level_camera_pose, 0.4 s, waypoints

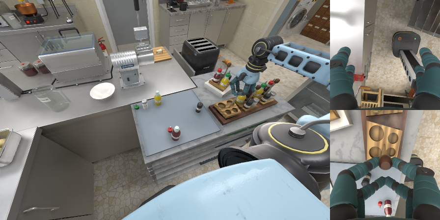R 363 424 442, 0 100 0, 42 0 -91, 15, tips 20 -15 129, 19 16 130, -19 5 125, -19 -5 125. L -464 257 10, 0 100 0, 87 0 50, 112, tips 19 66 131, 19 -66 131, -19 -66 131, -19 66 131. Base. Head -30 52. Camera 613, 0 79 61, 100 0 0
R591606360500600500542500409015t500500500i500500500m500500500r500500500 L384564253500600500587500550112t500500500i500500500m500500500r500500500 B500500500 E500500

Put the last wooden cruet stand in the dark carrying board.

R591607360500600500548500412000t500528484i499457467m500472477r500530476 L384564252500600500587500550112 E504498
